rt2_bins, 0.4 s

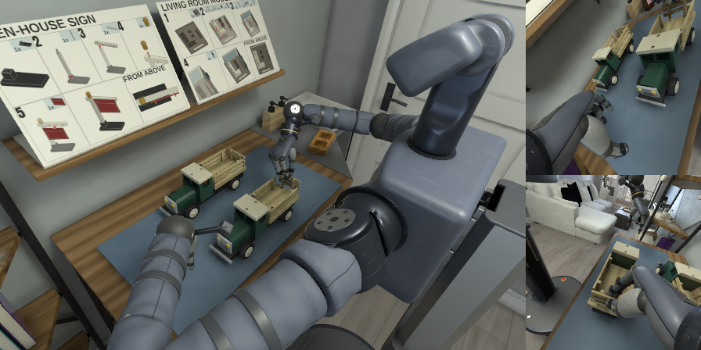R 437 -160 147, -38 3 -92, 0 100 3, 0, tips 15 40 124, 22 54 126, 8 55 125, -10 43 56, -22 42 51. L 431 269 149, 1 0 -100, -82 57 -1, 47, tips 15 -4 124, 15 -89 126, 6 -44 74, -10 -40 66, -22 -39 59. Base. Camera -21 541 820, 49 -60 -63, -75 -66 5

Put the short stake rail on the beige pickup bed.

0 129 128 122 128 130 123 255 128 128 128 128 128 128 128 128 128 128 128 128 128 128 128 128 128 128 128 128 128 130 128 128 128 128 128 128 128 128 128 128 128 128 128 128 128 128 128 128
